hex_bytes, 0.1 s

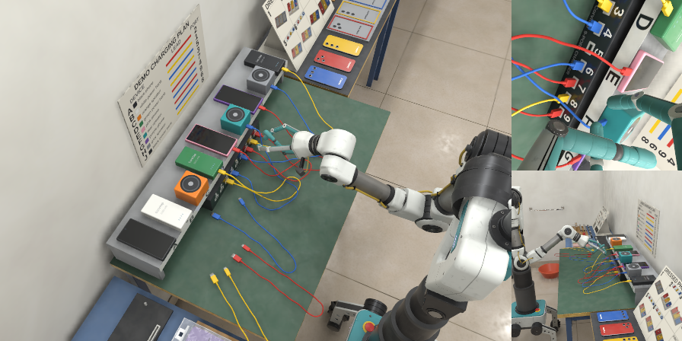R 13 1244 923, -70 57 44, -48 -82 30, 49, tips 0 53 154, 17 10 199, -17 10 200. Base. Camera 1385, -1 83 55, 100 1 0

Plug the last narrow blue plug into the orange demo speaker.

8FC79078D7DE782861B7B800800800800800800800800800800800800
